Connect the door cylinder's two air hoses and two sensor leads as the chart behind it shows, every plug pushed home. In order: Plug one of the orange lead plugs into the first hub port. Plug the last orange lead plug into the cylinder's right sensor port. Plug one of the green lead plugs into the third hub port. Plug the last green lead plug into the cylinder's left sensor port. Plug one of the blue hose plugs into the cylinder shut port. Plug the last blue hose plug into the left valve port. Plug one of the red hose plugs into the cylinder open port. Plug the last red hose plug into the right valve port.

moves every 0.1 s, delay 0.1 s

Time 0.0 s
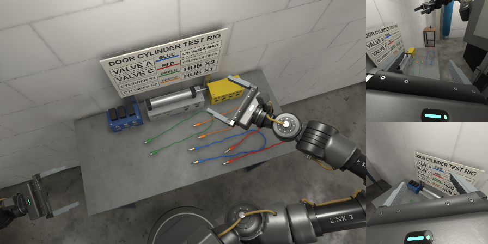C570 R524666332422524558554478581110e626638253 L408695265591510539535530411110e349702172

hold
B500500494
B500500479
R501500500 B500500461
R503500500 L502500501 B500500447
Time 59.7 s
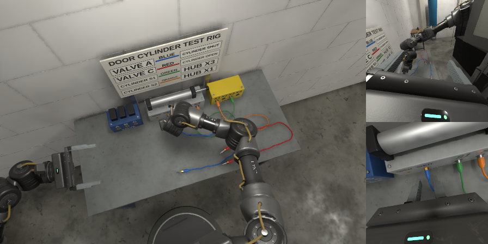C570 R478775352485586548595500530029e551709316 L427695282598510520516530406110e350702203

R509481470e501471511
R509493474e499479507
R507501481e499487504
R504504490e499493502
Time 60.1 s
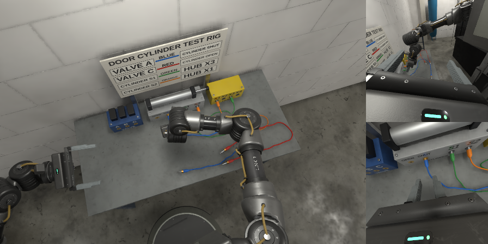C570 R482768341485586548595500530029e551701319 L427695282598510520516530406110e350702203

hold
hold
hold
B500500501
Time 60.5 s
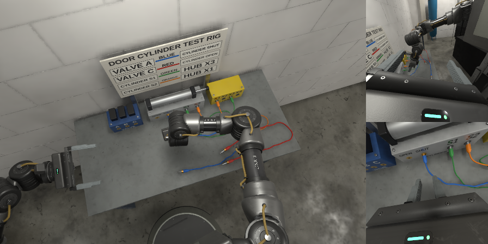C570 R483769340485587548595500530029e551700319 L427695282598510520516530406110e350702203

B500500511
B500500528
R498500499 L498500499 B500500546
B500500556
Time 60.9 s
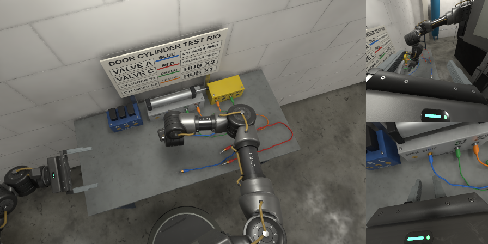C570 R472769338482587546593500537029e541700322 L421695277596510526522530407110e349702193

R496499498 B500500556
B500500547
R502500500 B500500531
hold
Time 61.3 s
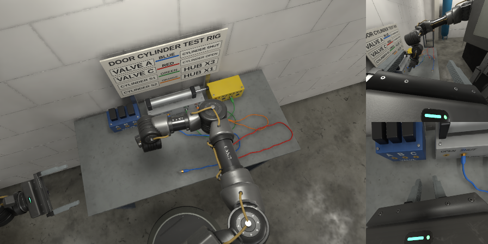C570 R449769332476587544587499549029e521700326 L407695264591510539535530411110e349702172

R504501502 L504499503
hold
hold
R499499499
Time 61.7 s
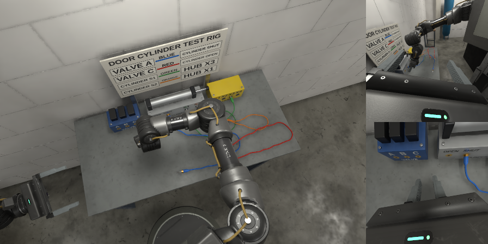C570 R451769333476587544587500549029e521700327 L408695265591510539535530411110e349702172

L499500498
hold
hold
hold
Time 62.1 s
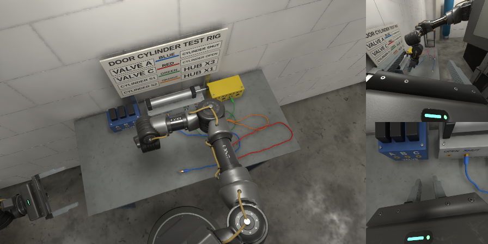C570 R450769332476587544587500549029e521700327 L408695264591510539535530411110e349702172

hold
R509501494500496500500e511496503
R519502487500492500500e522492506
R529504482500486500500e535487508
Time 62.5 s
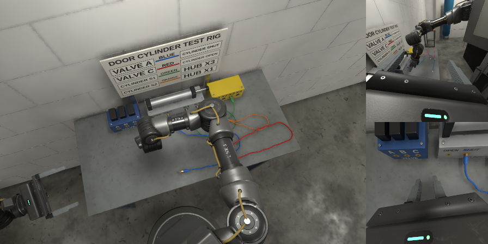C570 R454769330474587543585500553029e525698328 L408695264591510539535530411110e349702172

R535506478500482500500e544490506
R535506478500480500500
R533505478499480500500e556509496
R529504480499480500500
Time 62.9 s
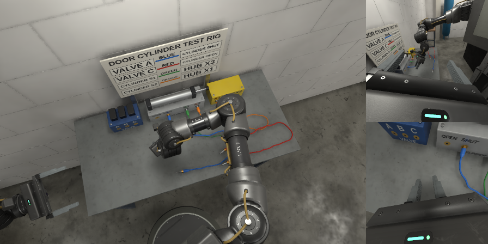C570 R467771322464587534568499574029e545697329 L408695264591510539535530411110e349702172

R529505480499480500500
R528504481500480500500
R528504481500480501500
R527504481500480501500
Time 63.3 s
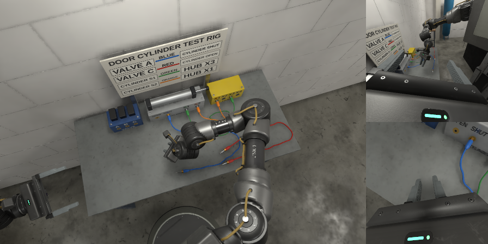C570 R479773314456587523544499590029e566699325 L408695264591510539535530411110e349702172

R528504481499480500500
R528505480499480500500
R528506480500480500500
R530507479500480500500
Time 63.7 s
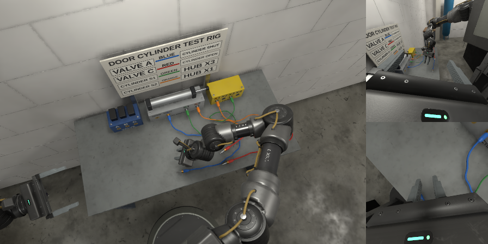C570 R491775306451587509517499598029e583697319 L408695264591510539535530411110e349702172

R531508478499480501500
R532512476499480501500
R529515477500481500500
R517519482500485500500
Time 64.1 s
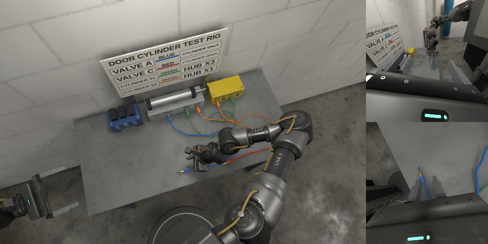C570 R504780297450587495490500599029e595694312 L408695264591510539535530411110e349702172

R503519490500490500500
R496513496500495500500
hold
hold
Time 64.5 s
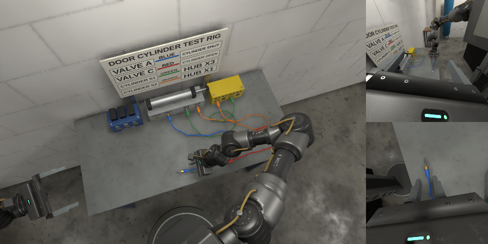C570 R504785294451587490480500598029e594697312 L408695265591510539535530411110e349702172

hold
hold
hold
R494510499
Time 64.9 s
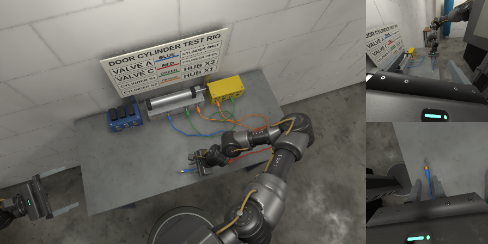C570 R504785294451587490480500598029e594697312 L408695264591510539535530411110e349702172

R488520498500499500500e484515506
R485526496
R485525497
R488521497
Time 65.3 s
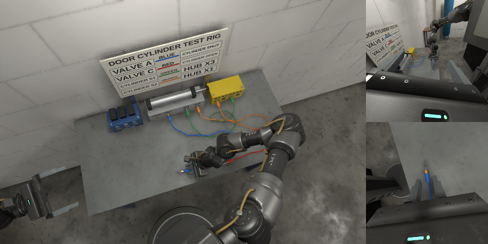C570 R499795293451587490479500598029e587704314 L408695265591510539535530411110e349702172

R492514498500500500500
hold
R499502499
hold
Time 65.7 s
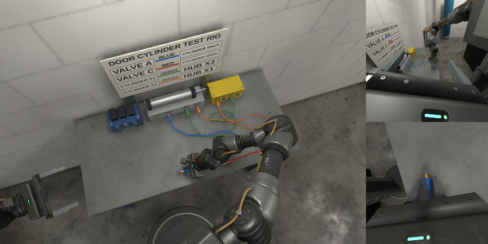C570 R497798292451587490479500598029e584707314 L408695264591510539535530411110e349702172

hold
hold
R500500500500500500472
hold
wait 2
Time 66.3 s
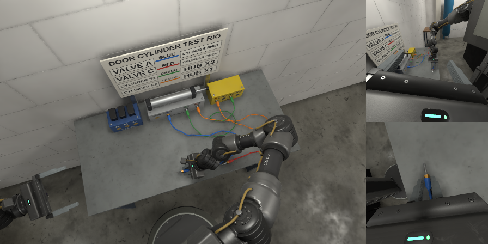C570 R497799292451587490479500598014e584707314 L408695264591510539535530411110e349702172

hold
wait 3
R498489501
R494477503500502500500
R488466507500507500500
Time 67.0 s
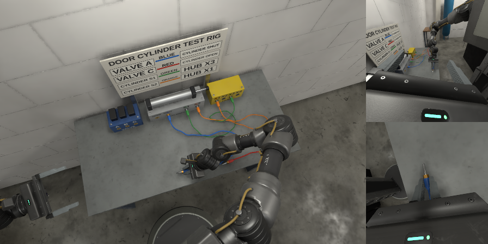C570 R496796292451587490480500598014e584705315 L408695265591510539535530411110e349702172

R481461509500512499500
R472464512500516499500
R464470516500518500500
R460479518500519500500e457500519
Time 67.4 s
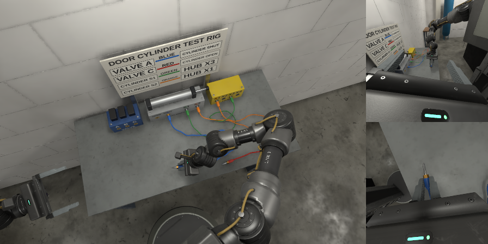C570 R487781296450587499498500600014e577703320 L408695264591510539535530411110e349702172

R461486517500519500500e452500518
R462492516500519500500
R463495517500520500500
R464497516500520500500
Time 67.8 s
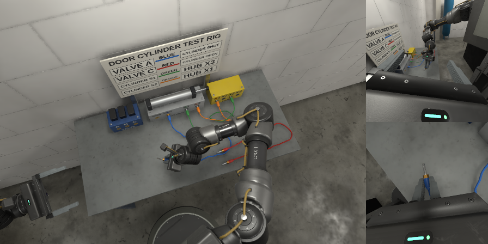C570 R471776304452587512525501597014e557703326 L408695265591510539535530411110e349702172

R465498516501520499500
R465499515501519499500
R466500515500519500500
R466501515500520500500
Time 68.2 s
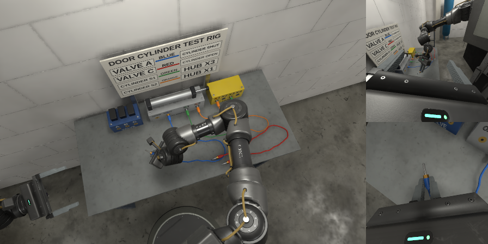C570 R456775310457587525550500587014e535703327 L408695265591510539535530411110e349702172

R465500516500520500500
R466500515500519499500e446492493
R465501515500520500500e445485491
R464503516501520500500e447488488
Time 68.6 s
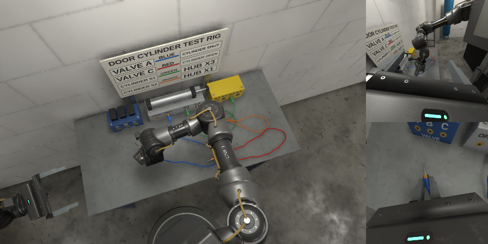C570 R442775316466587535572500570014e513701324 L408695265591510539535530411110e349702172

R462505517501519500500e448491483
R461508519500519500500e450493480
R461512521500519500500e452497476
R466521521500518500500
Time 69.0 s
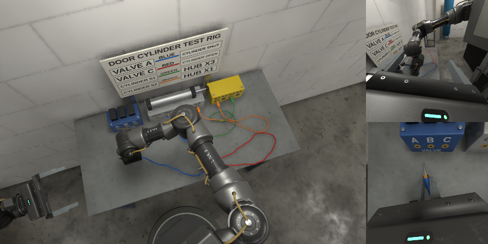C570 R426778324477587544588500547014e492698316 L408695264591510539535530411110e349702172

R473527519500515500500
R483528515500509501500e480520478
R491522510501504501500e492516487
R498513505
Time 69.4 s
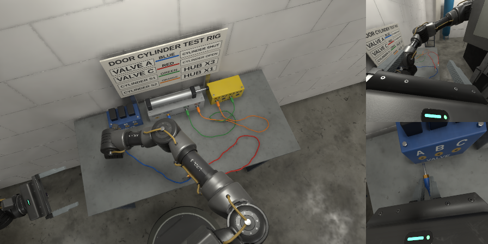C570 R416788330485587547595500530014e482704307 L408695264591510539535530411110e349702172

hold
hold
hold
R500501500
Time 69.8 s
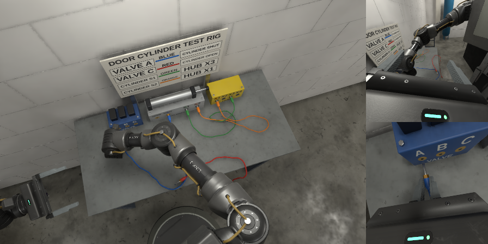C570 R416790331485587548595500530014e482705306 L408695264591510539535530411110e349702172

hold
hold
hold
hold
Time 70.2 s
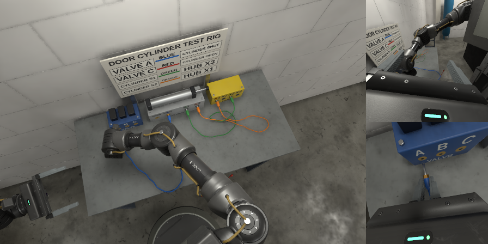C570 R416790331485587548595500530014e482705306 L408695264591510539535530411110e349702172

hold
hold
hold
hold
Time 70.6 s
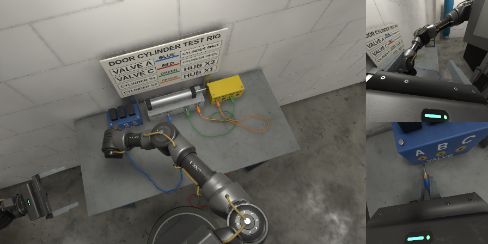C570 R416790331485587548595500530014e482705306 L408695264591510539535530411110e349702172

hold
R499500503
R498501506
R497501510
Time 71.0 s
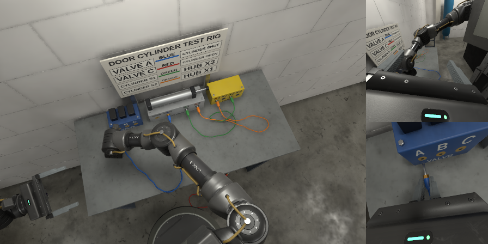C570 R415791332485587548595500530014e482705306 L408695264591510539535530411110e349702172

R496500512500499500500
R496499513
R495499516
R494502518
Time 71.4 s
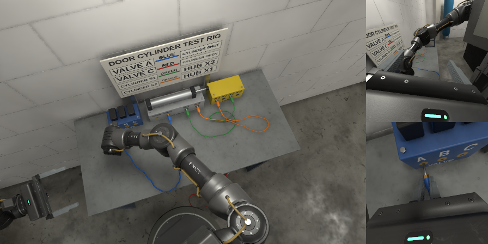C570 R414790336485587547595500531014e480704305 L408694264591510539535530411110e349702172

R495502515
R496501513
R496501513
R496501512
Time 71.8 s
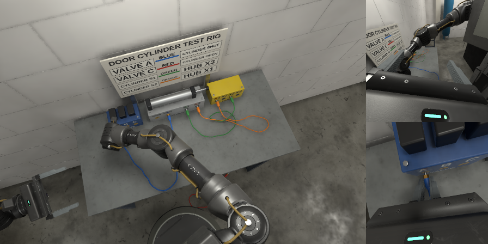C570 R413790340485587547595500531014e479704303 L408694264591510539535530411110e349702172

R496501511
hold
R497501509501500501500
hold
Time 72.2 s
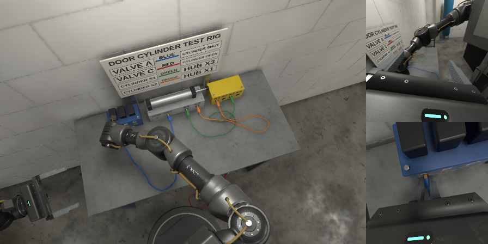C570 R413790341486588546595499531014e478704302 L409694263591510539535530411110e349702172

hold
hold
R499502503
R500502499
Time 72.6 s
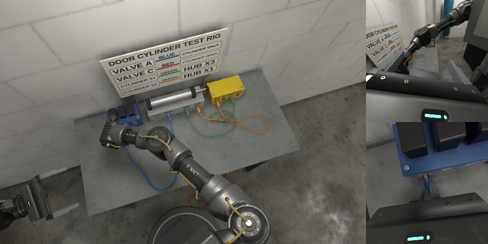C570 R413790341486588546595499531014e478704303 L408694264591510539535530411110e349702172

R500502497
hold
hold
hold
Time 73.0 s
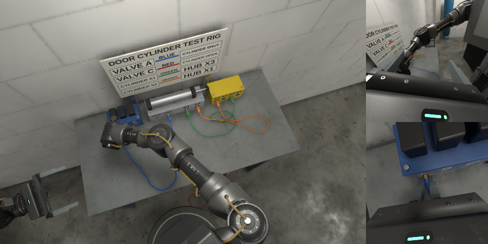C570 R413790341485587547595500530014e479704304 L408695264591510539535530411110e349702172

hold
R500501499500500500515
hold
hold
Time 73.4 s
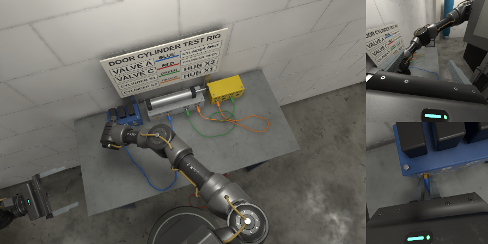C570 R413790341485587548595500530014e479704304 L408695264591510539535530411110e349702172

hold
hold
R500500501
hold
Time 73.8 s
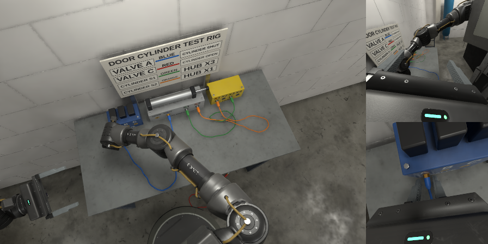C570 R412791341485587547595500530029e479704304 L408695264591510539535530411110e349702172

hold
hold
R502490495
R505478491
R515468489500502500500
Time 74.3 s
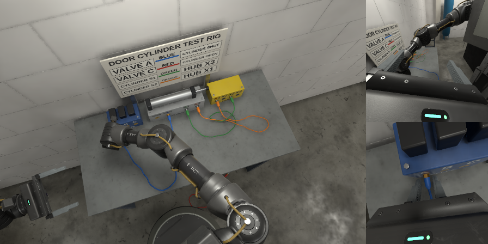C570 R413788340485587547595500530029e481702306 L408695264591510539535530411110e349702172

R527464489499504500500
R541469493499505500500
R551478499500507500500e532480526
R558487504500508499500e533476525
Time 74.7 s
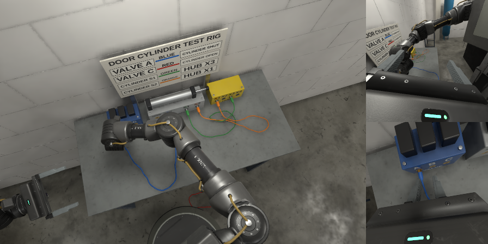C570 R425775336487587548597501525029e493695317 L408695264591510539535530411110e349702172

R560492506500509499500e531471522
R561497506499510499500e530471519
R560499507499510499500e528469516
R561500507499510499500e527469513
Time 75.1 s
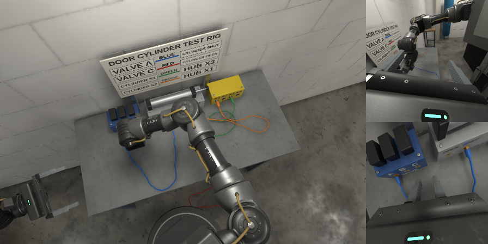C570 R449773339493587549599501513029e505684325 L408695264591510539535530411110e349702172

R561500508499511499500e527470512
R562500508499512499500e532481510
R561499508500512499500e537491510
R560500507500511500500e543497509
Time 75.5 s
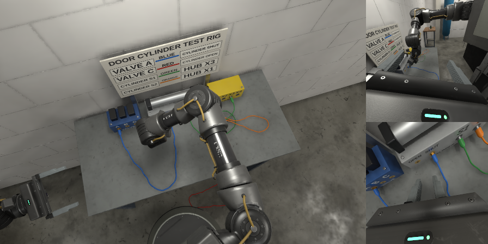C570 R474773342501587549600500498029e519675330 L408695264591510539535530411110e349702172

R560500507500512500500
R560501505499512499500
R559501503499512499500
R559502500500512500500
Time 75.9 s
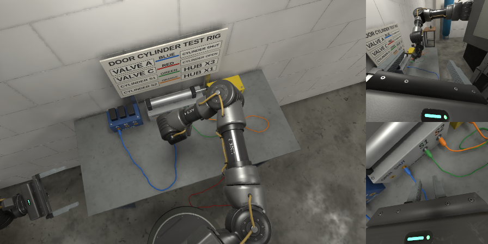C570 R498773345509587548598500481029e537675332 L408695265591510539535530411110e349702172

R560503497500512500500
R560504493500512500500e544500495
R559505491500512499500e542501494
R558506488500512499500e543503492
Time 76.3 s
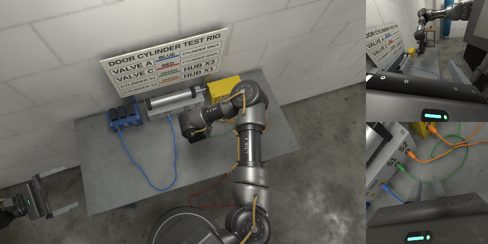C570 R523774344517587546594500465029e556676331 L408695265591510539535530411110e349701172

R557507484500511500500e544506487
R556508481500511500500e548509486
R555508479499511500500e547509481
R554508478500511500500e546506480
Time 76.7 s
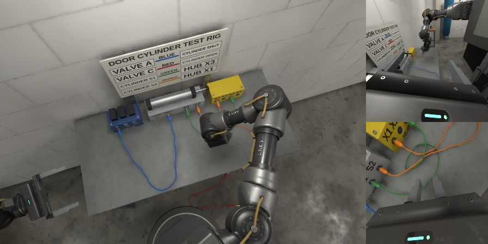C570 R546777337524587542587500450029e576679325 L408695264591510539535530411110e349702172

R555509475500510500500e544503476
R554509474500510500500e548505471
R552509475499509500500e551507464
R553510475499509500500e552504458
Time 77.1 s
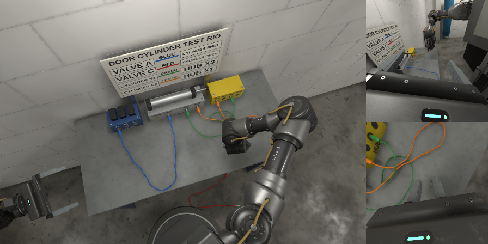C570 R569781328530587538578500438029e596681313 L408695264591510539535530411110e349702172

R552509476500508500500
R552508477501508499500
R545507479500506500500e533488462
R536506483500505500500e525487471
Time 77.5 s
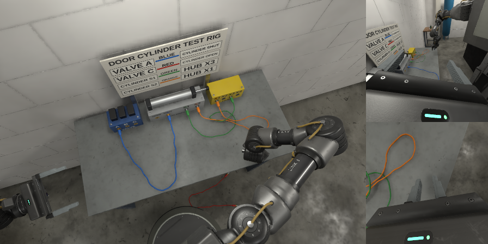C570 R590785318535587534571500429029e614679297 L408695264591510539535530411110e349702172

R525503489500503500500e515488481
R513502494e508493491
hold
hold
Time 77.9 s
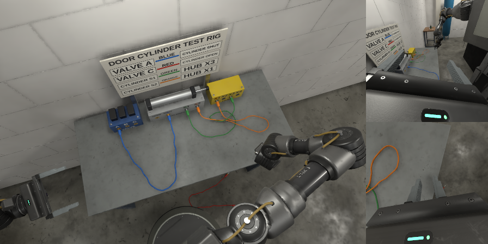C570 R599786314536587533568499427029e617675292 L408695264591510539535530411110e349702172

hold
hold
R500500500 B496500500
B486500500
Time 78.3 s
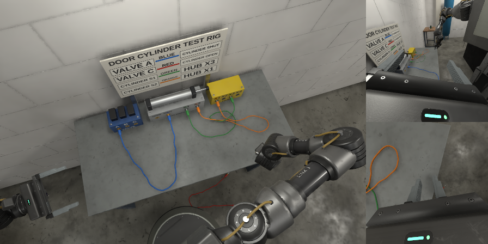C570 R599786314536587533568499427029e618675292 L408695264591510539535530411110e350702171

B472500500
B458500500
B448500499
B442500499
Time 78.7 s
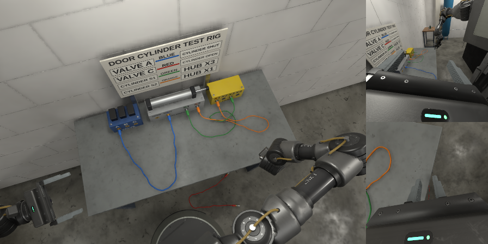C570 R607786305536587532568499427029e628675279 L416695255591510539535530411110e360702159

B439500499
B442500500
B450500500
B461500500
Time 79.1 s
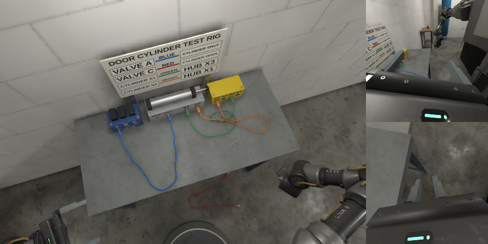C570 R623786284536587533568500427029e643675261 L432694235591510539535530411110e375702141

B474500500
hold
hold
hold
